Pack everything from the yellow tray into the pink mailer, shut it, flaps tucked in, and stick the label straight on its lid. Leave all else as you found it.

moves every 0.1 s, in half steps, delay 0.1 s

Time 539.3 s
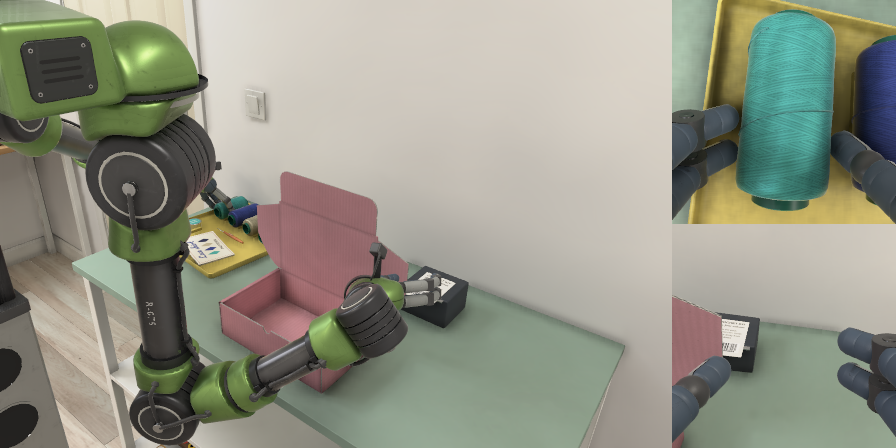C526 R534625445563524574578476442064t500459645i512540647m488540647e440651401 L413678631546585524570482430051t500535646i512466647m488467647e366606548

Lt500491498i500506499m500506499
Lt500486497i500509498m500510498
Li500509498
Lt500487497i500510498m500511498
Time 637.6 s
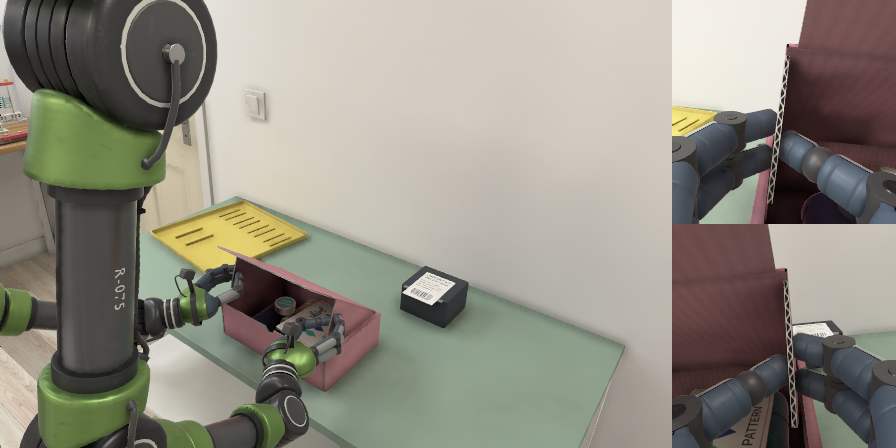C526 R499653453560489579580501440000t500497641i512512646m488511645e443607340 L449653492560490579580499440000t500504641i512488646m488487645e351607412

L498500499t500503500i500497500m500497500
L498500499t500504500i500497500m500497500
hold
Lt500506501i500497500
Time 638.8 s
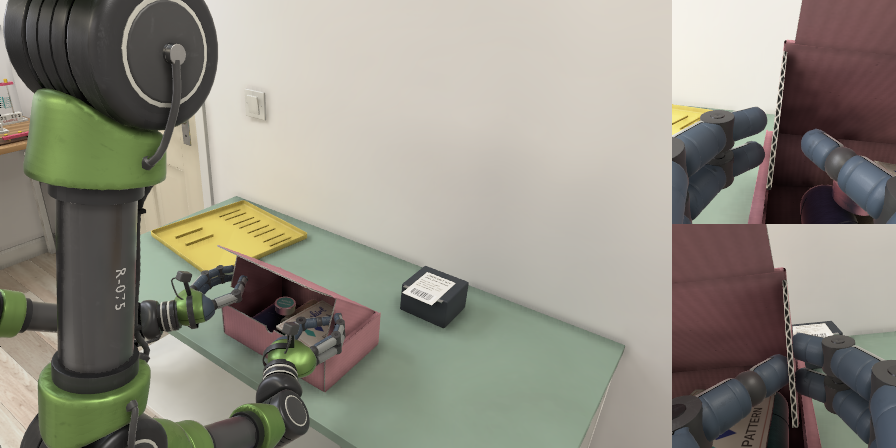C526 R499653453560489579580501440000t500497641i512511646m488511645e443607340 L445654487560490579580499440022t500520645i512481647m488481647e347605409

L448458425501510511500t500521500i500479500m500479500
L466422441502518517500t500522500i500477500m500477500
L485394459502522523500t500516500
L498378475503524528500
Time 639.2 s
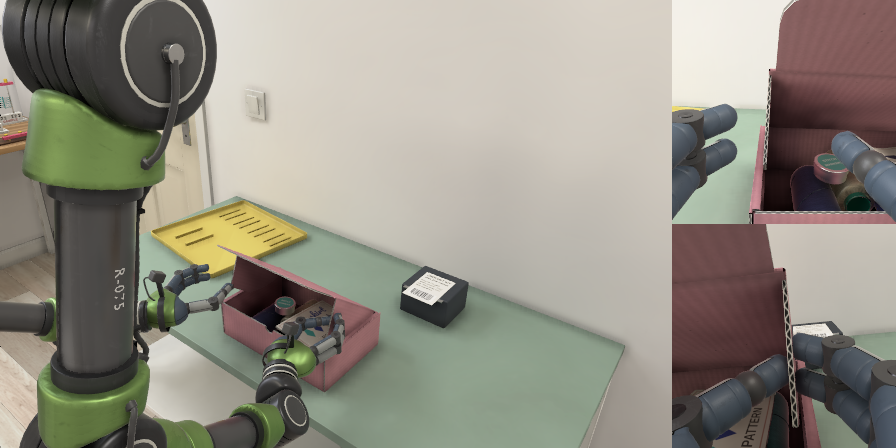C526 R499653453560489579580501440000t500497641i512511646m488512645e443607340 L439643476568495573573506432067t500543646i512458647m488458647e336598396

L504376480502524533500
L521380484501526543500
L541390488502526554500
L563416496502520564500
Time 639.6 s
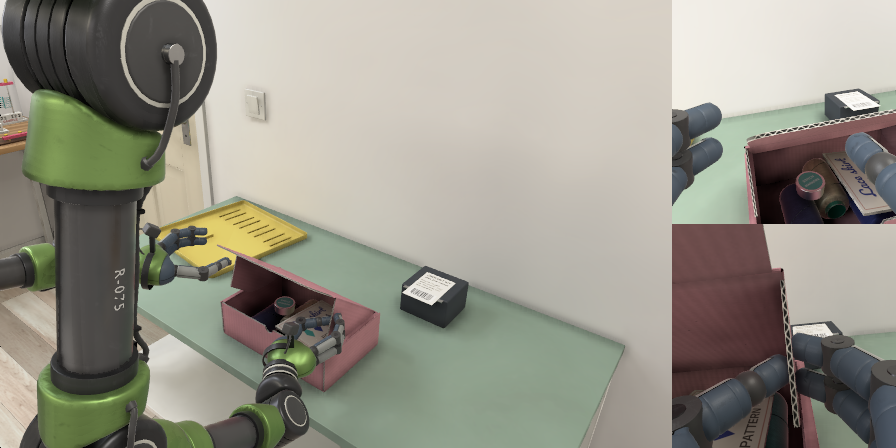C526 R499653453560489579580501440000t500497641i512511646m488512645e443607340 L443622472578512561558523422074t500546646i512455647m488455647e334593388

L581442502501514568500
L597470505491502568500
L609492500476492566500
L611510491465482562500
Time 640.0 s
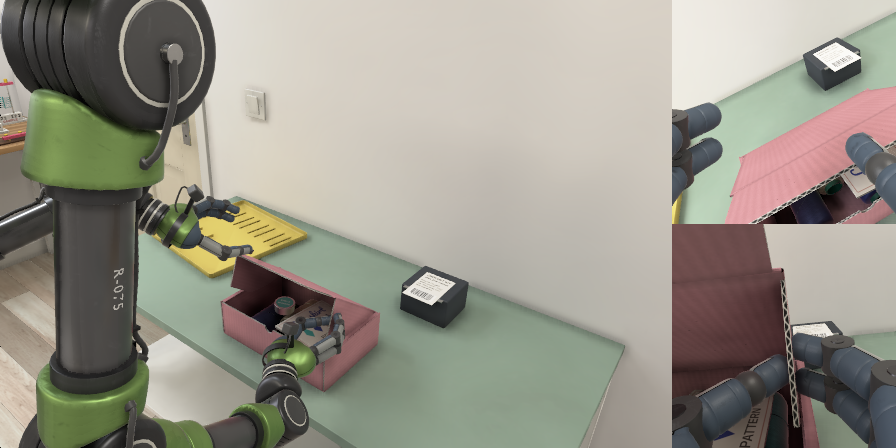C526 R499653453560489579580501440000t500497641i512511646m488512645e443607340 L459615471570545555541539417074t500546646i512455647m488455647e342604412

L608520483461476553500
R500502500500500500500 L574528476470480540500
L531534469481490523500
Rt500513493i500483492m500488495 L497542469491504511500
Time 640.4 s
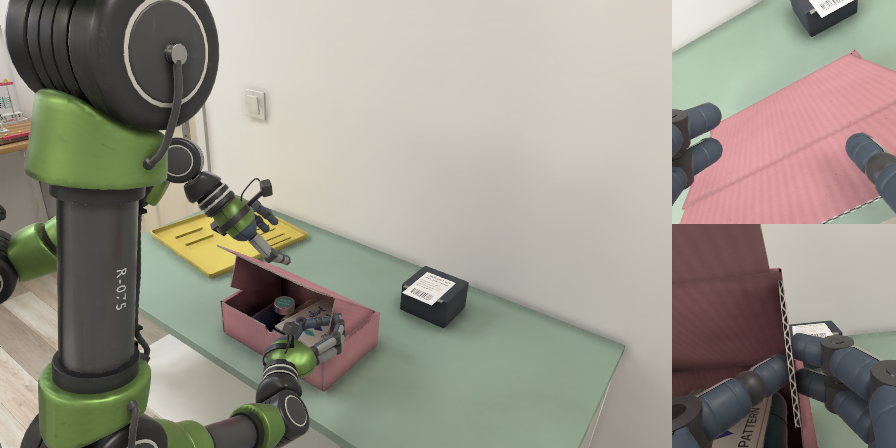C526 R499653453560489579580501440000t500497641i512511646m488512645e443607340 L473620468548571551541534415074t500546646i512455647m488455647e365610427

L483550473496516505500
L488554483499528502500
L499558492502536501500
L507562501503540503500
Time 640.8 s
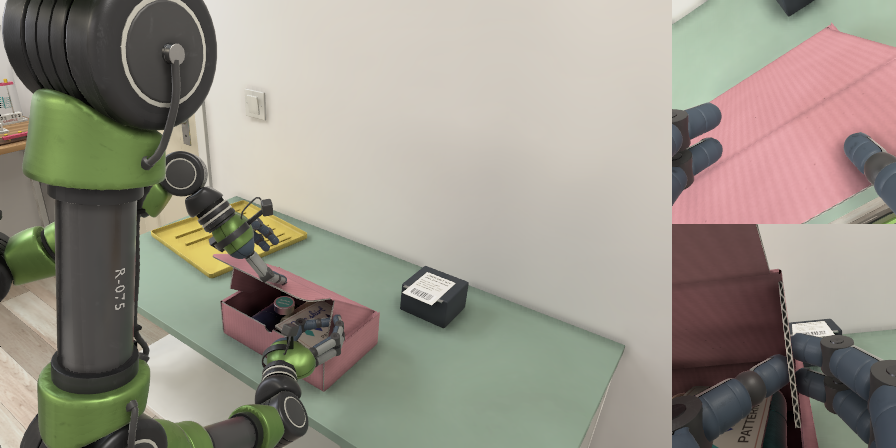C526 R499654453560490579580501439000t500497641i512511645m488512645e443607340 L472629464553573543528533410073t500545645i512455647m488455647e361610425

L515562510504544501500
L522556518504546501500t500503500
L525548520504546501500
L520534517504534501500
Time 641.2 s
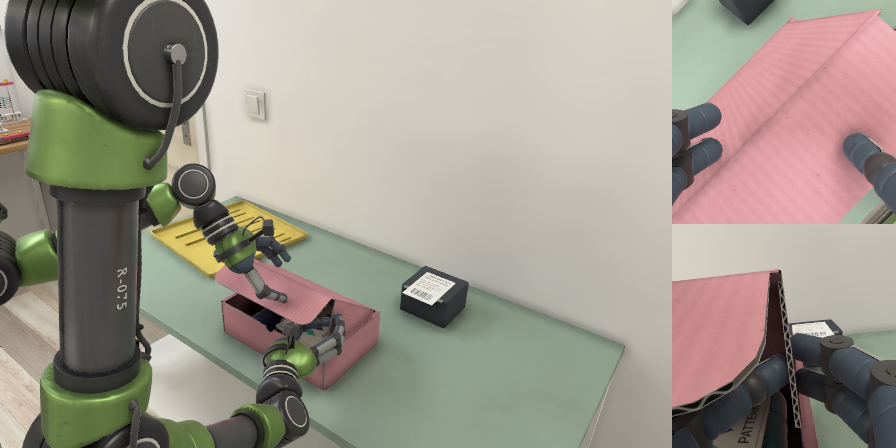C526 R499653453560489579580501439000t500497641i512511645m488512645e444607340 L476638466563572529503535406073t500545645i512455647m488455647e366610427

Lt500504501
hold
L499504502502502501500
Lt500502500
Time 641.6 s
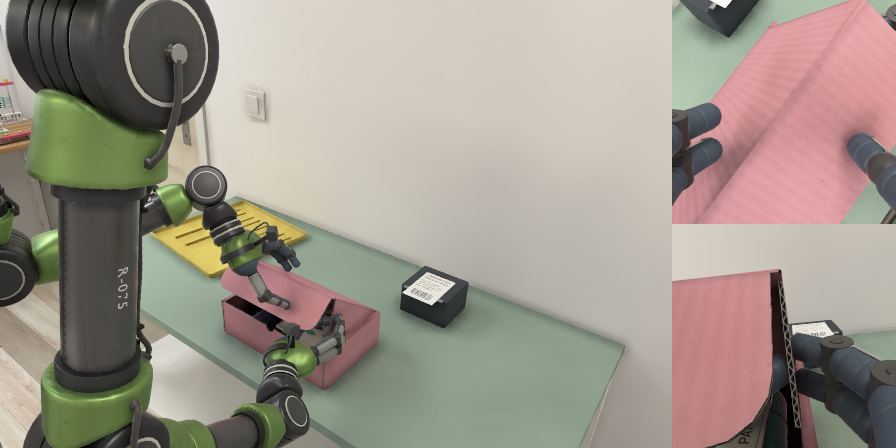C526 R499653454560489579580501439000t500497641i512511645m488512645e444607340 L477640467565572524495535407076t500548646i512455647m488455647e368610428

Lt500501500
Rt500512494i500485493m500489496
Rt500505497i500493497m500495498 Lt500500499
R497496497t500499500i500501500m500501500 Lt500499500
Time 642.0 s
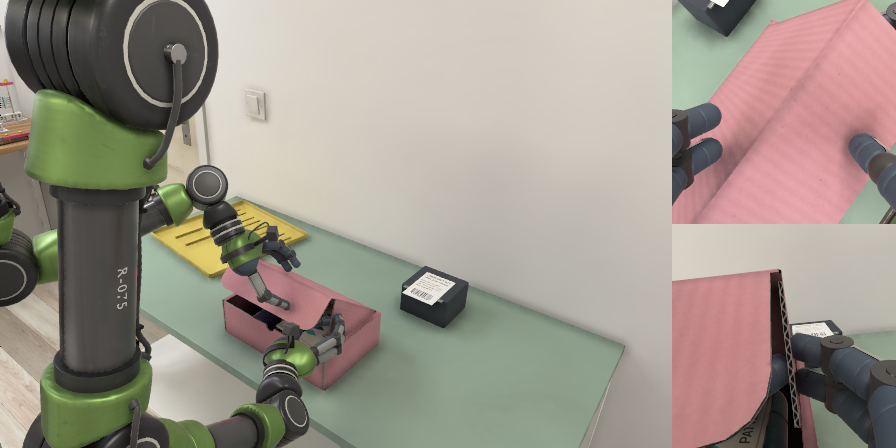C526 R499653453560489579580501439000t500496641i512511646m488512645e444607340 L477641467564573523494535407076t500548646i512455647m488455647e369610428

Rt500498500i500502500m500502500 Lt500499500
Rt500497500i500503500m500503500 Lt500499500
Rt500497500i500503500m500504500
R498500499t500497500i500503500
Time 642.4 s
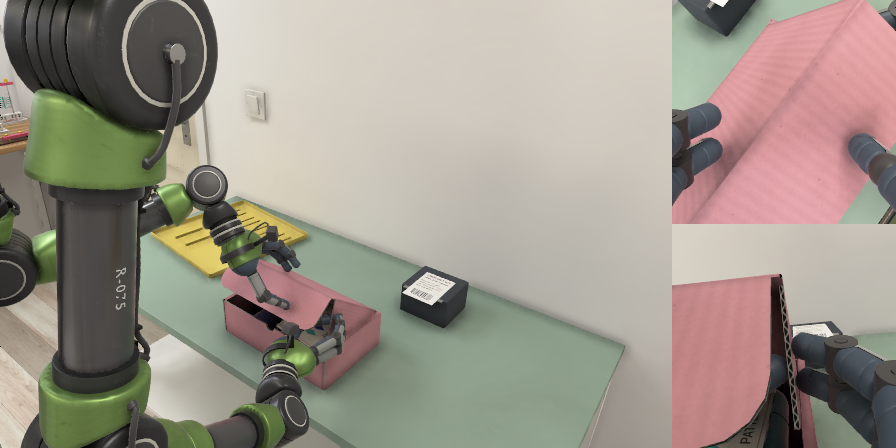C526 R499653453560489579580501440004t500493641i512514646m488515645e443607340 L477640467564573523494535407076t500548645i512455647m488455647e369610428

Rt500497500m500501500 Lt500498501
Rt500497500m500499500
Ri500501500
Lt500497500
R498500499
R495500496
R484502479 Lt500497500
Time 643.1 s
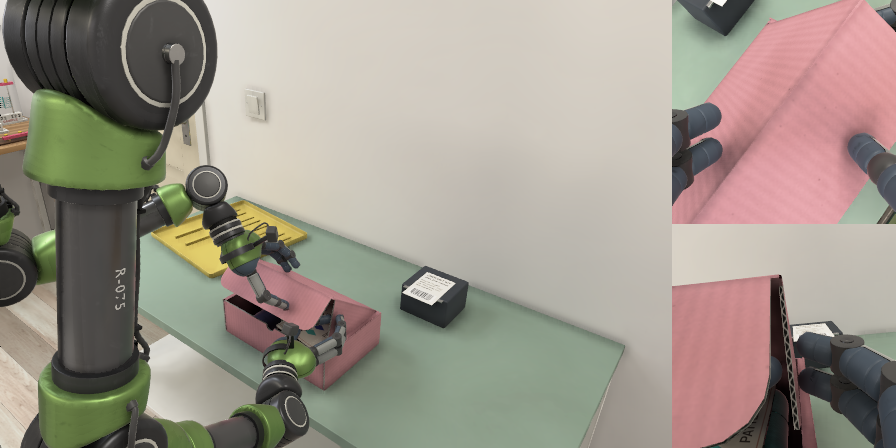C526 R499653453560489579580501440009t500490641i512516646m488515645e443607340 L477641467564573523494535407075t500548645i512455647m488455647e369610428

R466504456
R472504440495498506500 Lt500496501
R494504438491492514500t500501501
R542500462485488521500
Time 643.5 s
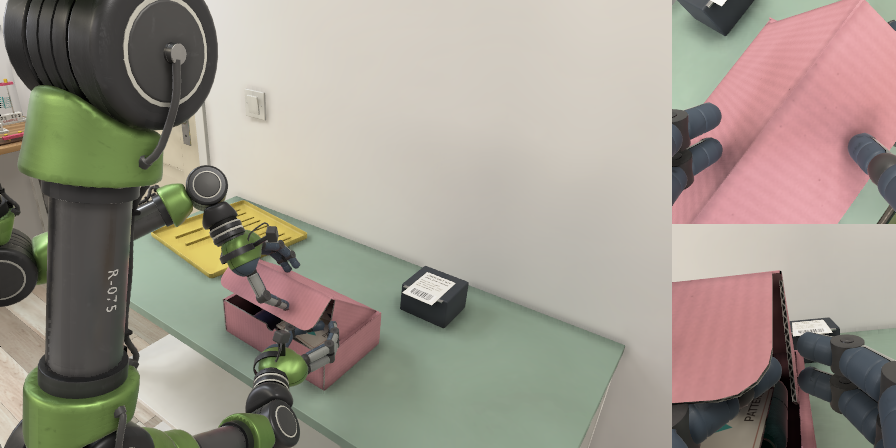C526 R495654446560492580580502440009t500490641i512516646m488515645e438605334 L477641467564573523494535407075t500548645i512455647m488455647e369610428

R589498496479484529500 Lt500496500
R622498528469482537500t500498501i500501500m500501500
R637496548460482542500t500494502i500502500m500502501
R623494571450484544500t500492502m500503501
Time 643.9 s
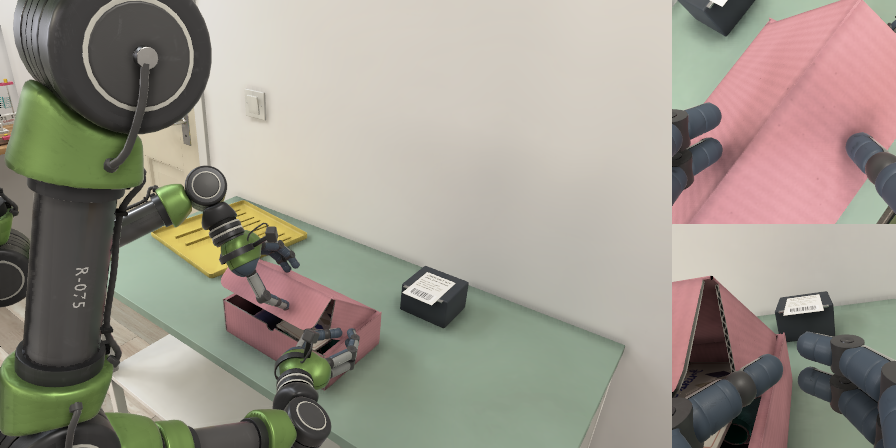C526 R510654446551512585585509448009t500490642i512517646m488515645e437607347 L477641467564573524494535407074t500547646i512455647m488455647e369610428

R601488594442490545500t500492502 Lt500496500
R576482612436494543500t500495502i500501501m500502501
R564478620433496543500
R547484622433498543500t500498501
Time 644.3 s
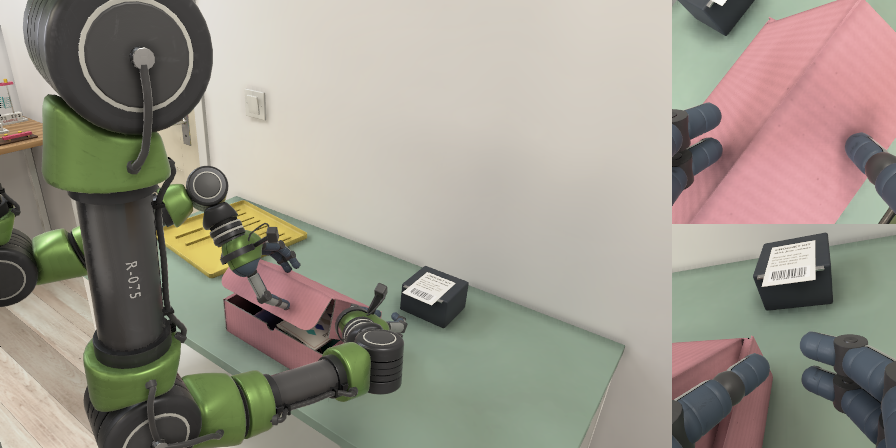C526 R527653462537552577585514450020t500481645i512518646m488518646e458610361 L477641467564573524494535407074t500546645i512455647m488455647e369610428

R526494623433498543500
R488512618435496544500
R449526611438496547500
R421538601443496546500 Lt500498500
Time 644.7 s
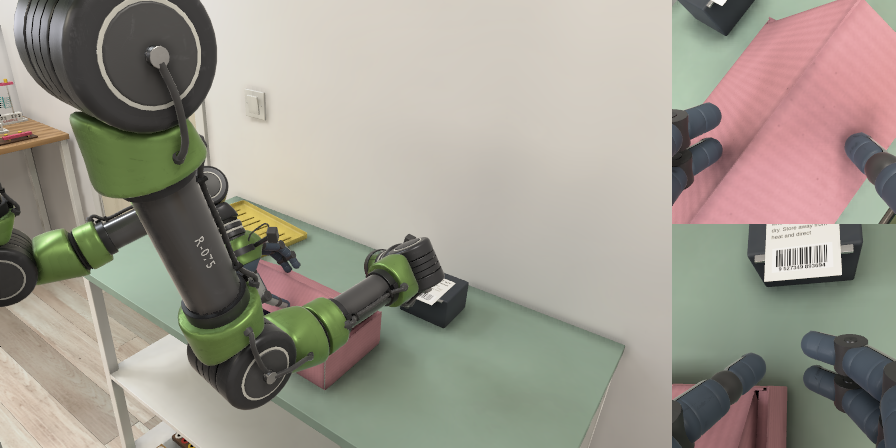C526 R530654483517585550583515446021t500480645i512519647m488519647e479604386 L477641467564573524494535407074t500546645i512455647m488455647e369610428

R409544594449498546500 L499498502
R414542579456498541500 L500500503505498497500t500497500i500501500m500501500
R427536559465498533500 L501506506511496496500t500493500i500504500m500504500
R443528534475498524500 L502510507515494494500t500488499i500508499m500508499
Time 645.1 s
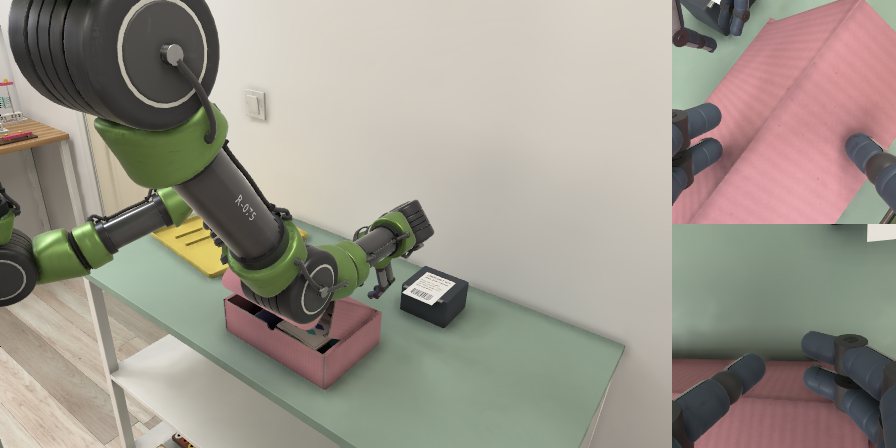C526 R515662499491597521579520442021t500480645i512519647m488519647e488590409 L477641467565572525495536407074t500546645i512455647m488455647e368610428

R459522505 L501514508519492493500t500485499i500510499m500510499
R475516490493500505500 L501516506525490492500t500501500i500499500m500499500
R483510486 L500522503536484488500t500506500
L500526500541480485500t500508501m500495501
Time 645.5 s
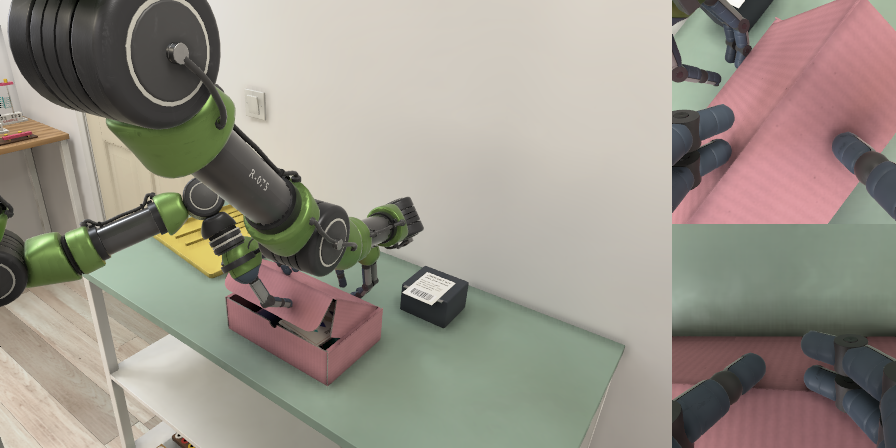C526 R509665502484598513578520441022t500480645i512519647m488519647e489586414 L478643469566567536501547412061t500539645i512461646m488460647e363610426

R491508490 L500528500541480482500t500506501m500498500
L500528497537482484500
L497534495533484486500
L495534491525488489500
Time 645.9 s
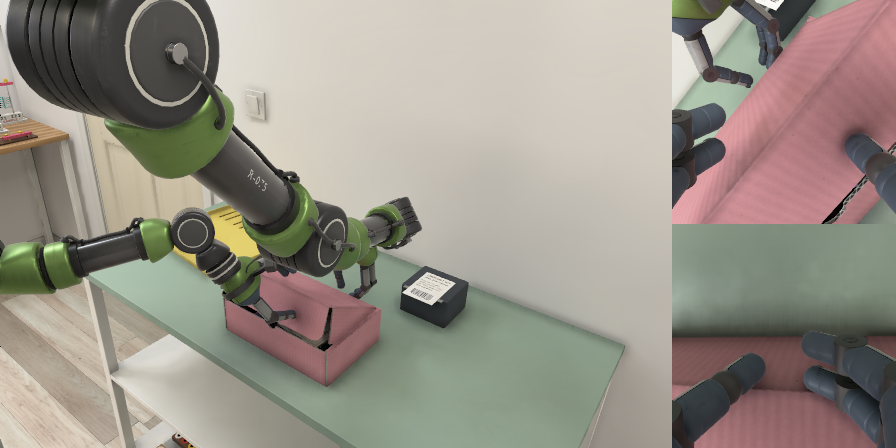C526 R509665501484598512578520441022t500480645i512519647m488519646e489586414 L477648469565550557515565425072t500547646i512457647m488457647e355609425

L493534489511494493500t500499500
L494528492496500499500
Rm500501501 L493522496482504506500t500501500i500501500
L493514499472504508500t500496500i500504500m500505500
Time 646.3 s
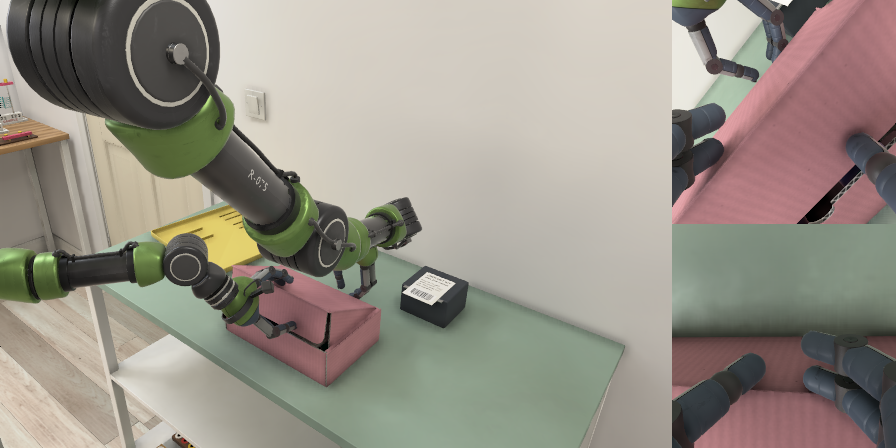C526 R509665501484598512578520441021t500480645i512519647m488519646e489586414 L476654467565546561518568429073t500547646i512457647m488455647e354609424

L496508499470504509500t500491500i500507500m500509500
L496506499474502507500t500487499i500509499m500512499
Lt500492499i500505499m500510499
Lt500494499i500506499m500511499
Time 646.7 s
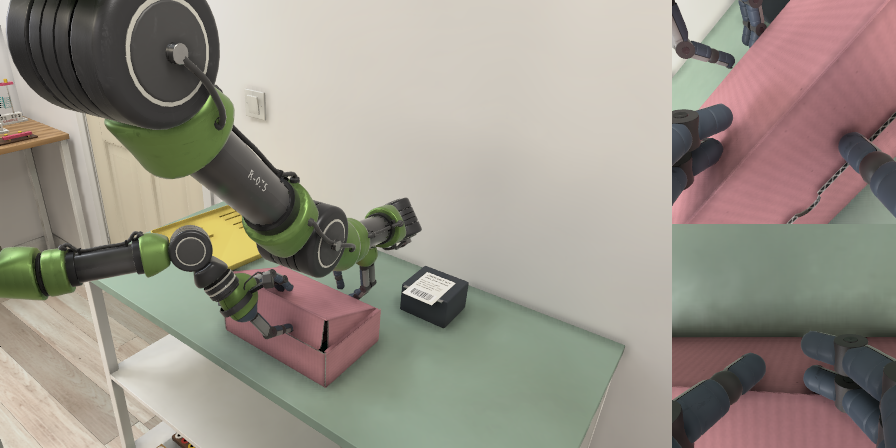C526 R508666501484598512578520441022t500480645i512519647m488519647e488586414 L476655467564558551514557419060t500538645i512464646m488458646e356609424

Lm500510500
Lt500499500i500502500m500508500
Lt500501501i500499501
L498502496493504502500t500502501i500498501m500506501
